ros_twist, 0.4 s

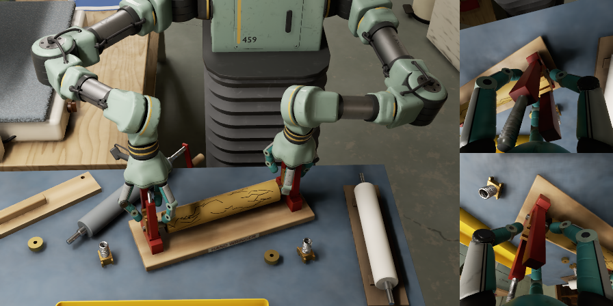R 552 -267 107, 16 6 -99, -35 94 0, 50, tips 0 -33 146, 29 17 146, -29 16 146. L 446 26 97, -16 -6 -99, -34 94 0, 52, tips 0 34 147, 29 -17 146, -29 -17 147. Base. Camera 1487 -144 1148, -73 3 -68, 3 100 1

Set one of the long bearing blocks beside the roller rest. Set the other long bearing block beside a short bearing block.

right_twist: {linear: {x: 0.001, y: 0.000, z: -0.007}, angular: {x: 0.00, y: 0.00, z: 0.00}}
right_gripper: {position: 0.040}
right_thumb: {thumb_x: 0.000, thumb_y: 0.019, thumb_z: 0.000}
right_index: {index_x: -0.014, index_y: -0.007, index_z: 0.000}
right_middle: {middle_x: 0.014, middle_y: -0.007, middle_z: 0.000}
left_twist: {linear: {x: 0.000, y: 0.000, z: 0.000}, angular: {x: 0.00, y: 0.00, z: 0.00}}
left_gripper: {position: 0.035}
left_thumb: {thumb_x: 0.000, thumb_y: -0.014, thumb_z: 0.000}
left_index: {index_x: -0.014, index_y: 0.009, index_z: 0.000}
left_middle: {middle_x: 0.012, middle_y: 0.008, middle_z: 0.000}
cmd_vel: {linear: {x: 0.000, y: 0.000}, angular: {z: 0.000}}
